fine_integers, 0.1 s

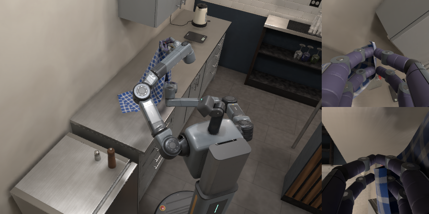R 820 -72 1001, 80 -38 -47, 42 91 -1, 0, tips 22 -5 176, 22 7 176, -22 9 177, -22 -9 177. L 831 4 1393, 95 26 -17, 30 -61 73, 0, tips 21 5 174, 22 -9 178, -22 -8 177, -22 10 177. Camera -801 677 2449, 67 -28 -69, -33 -94 7
82046,-7208,100123,4468,20215,-2757,0,2211,-495,17595,2211,722,17650,-2211,897,17734,-2211,-946,17738,83073,415,139312,18390,11301,17415,0,2133,455,17389,2211,-938,17812,-2211,-827,17730,-2211,992,17718

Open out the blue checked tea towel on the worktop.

82040,-7207,100127,4467,20215,-2758,0,2211,2412,15821,2211,-3535,14871,-2211,-3500,14748,-2211,3545,14749,83058,395,139332,18377,11299,17412,0,2213,-2079,15906,2211,3526,14842,-2211,3679,14767,-2211,-3509,14819
